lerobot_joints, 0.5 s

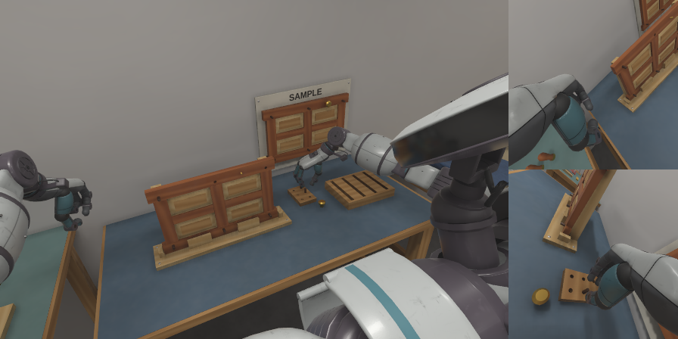R joints 87 35 -48 68 86 -68 -53, 905 -211 879, 12 4 -99, 36 93 8, 24, tips 21 36 154, 34 80 155, 9 80 155. L joints 148 83 -109 89 100 -64 -12, 699 619 1134, 1 0 -100, -96 29 -1, 12, tips 24 -36 133, 26 -81 135, 9 -55 93. Torso joints 430. Base. Camera -65 370 1610, 82 -28 -50, -37 -93 -9
{"right_j1.pos": 86.5, "right_j2.pos": 35.0, "right_j3.pos": -48.2, "right_j4.pos": 68.1, "right_j5.pos": 86.1, "right_j6.pos": -67.6, "right_j7.pos": -52.7, "right_grip.pos": 20, "right_thumb_x.pos": 20.9, "right_thumb_y.pos": 36.1, "right_thumb_z.pos": 153.6, "right_index_x.pos": 33.7, "right_index_y.pos": 80.1, "right_index_z.pos": 154.6, "right_middle_x.pos": 8.8, "right_middle_y.pos": 80.3, "right_middle_z.pos": 154.5, "left_j1.pos": 148.3, "left_j2.pos": 83.0, "left_j3.pos": -109.0, "left_j4.pos": 89.4, "left_j5.pos": 100.4, "left_j6.pos": -64.5, "left_j7.pos": -11.8, "left_grip.pos": 10, "left_thumb_x.pos": 23.7, "left_thumb_y.pos": -35.7, "left_thumb_z.pos": 133.1, "left_index_x.pos": 26.0, "left_index_y.pos": -80.7, "left_index_z.pos": 135.1, "left_middle_x.pos": 8.6, "left_middle_y.pos": -54.5, "left_middle_z.pos": 92.8, "t1.pos": 429.6, "forward.pos": 0.0, "left.pos": 0.0, "turn_left.pos": 0.0}

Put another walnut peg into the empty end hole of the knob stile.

{"right_j1.pos": 85.7, "right_j2.pos": 33.9, "right_j3.pos": -48.3, "right_j4.pos": 66.1, "right_j5.pos": 85.7, "right_j6.pos": -66.9, "right_j7.pos": -54.1, "right_grip.pos": 20, "right_thumb_x.pos": 21.0, "right_thumb_y.pos": 36.1, "right_thumb_z.pos": 153.6, "right_index_x.pos": 33.6, "right_index_y.pos": 79.7, "right_index_z.pos": 154.6, "right_middle_x.pos": 8.8, "right_middle_y.pos": 79.9, "right_middle_z.pos": 154.5, "left_j1.pos": 148.3, "left_j2.pos": 83.0, "left_j3.pos": -109.0, "left_j4.pos": 89.4, "left_j5.pos": 100.4, "left_j6.pos": -64.5, "left_j7.pos": -11.8, "left_grip.pos": 10, "left_thumb_x.pos": 23.8, "left_thumb_y.pos": -35.8, "left_thumb_z.pos": 133.1, "left_index_x.pos": 25.4, "left_index_y.pos": -80.7, "left_index_z.pos": 134.9, "left_middle_x.pos": 8.6, "left_middle_y.pos": -54.6, "left_middle_z.pos": 93.0, "t1.pos": 429.6, "forward.pos": 0.1, "left.pos": 0.0, "turn_left.pos": 0.0}
